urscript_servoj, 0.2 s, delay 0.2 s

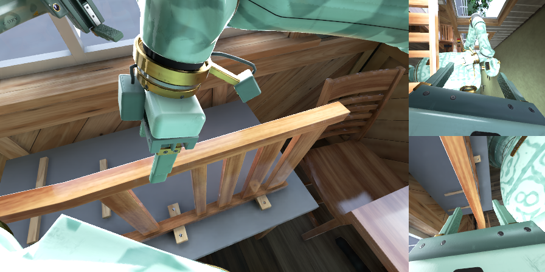R joints 107 -3 -80 105 -98 92 -45, 246 137 1172, -19 27 -94, -80 -60 -2, 70. L joints 90 65 -82 78 -42 128 127, 409 291 1289, -43 -90 11, -15 19 97, 100. Torso joints 381. Base. Head 17 53. Camera 122 22 1409, 57 18 -80, 29 -96 0
servoj([1.8724, -0.0461, -1.3919, 1.8352, -1.7113, 1.6067, -0.7889]) # right
rq_move(93) # right
servoj([1.5753, 1.1327, -1.4301, 1.3563, -0.7247, 2.2364, 2.2086]) # left
rq_move(23) # left
set_torso([0.381])
set_base([0.000, 0.000, 0.0000])
set_head([0.2981, 0.9263])

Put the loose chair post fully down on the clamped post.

halt
